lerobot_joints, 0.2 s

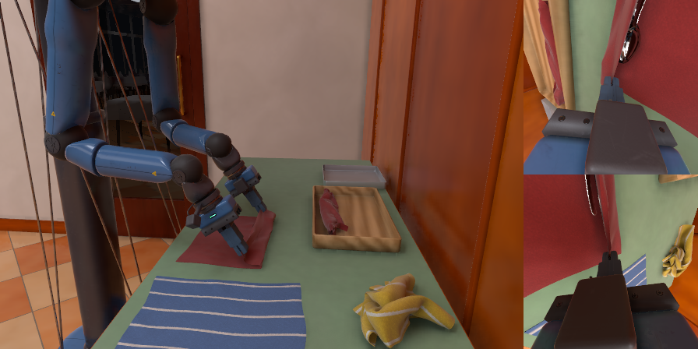R joints 8 -22 109 5 -54 -100, 414 -247 41, 55 0 -84, 84 0 55, 2. L joints -43 -7 97 -24 -66 -42, 428 5 43, 55 -1 -84, -84 0 -55, 2. Torso joints 728. Base. Camera 568 -1043 468, -12 95 -29, 99 13 -1
{"right_j1.pos": 8.2, "right_j2.pos": -21.9, "right_j3.pos": 108.8, "right_j4.pos": 5.3, "right_j5.pos": -54.3, "right_j6.pos": -99.9, "right_grip.pos": 2, "left_j1.pos": -42.9, "left_j2.pos": -7.3, "left_j3.pos": 97.1, "left_j4.pos": -23.8, "left_j5.pos": -66.0, "left_j6.pos": -42.0, "left_grip.pos": 2, "t1.pos": 728.5, "forward.pos": 0.0, "left.pos": 0.0, "turn_left.pos": 0.0}

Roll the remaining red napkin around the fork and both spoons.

{"right_j1.pos": 8.8, "right_j2.pos": -23.7, "right_j3.pos": 107.7, "right_j4.pos": 6.4, "right_j5.pos": -49.5, "right_j6.pos": -101.3, "right_grip.pos": 4, "left_j1.pos": -44.7, "left_j2.pos": -8.3, "left_j3.pos": 96.0, "left_j4.pos": -26.7, "left_j5.pos": -63.9, "left_j6.pos": -38.8, "left_grip.pos": 5, "t1.pos": 728.5, "forward.pos": 0.0, "left.pos": -0.1, "turn_left.pos": 0.0}
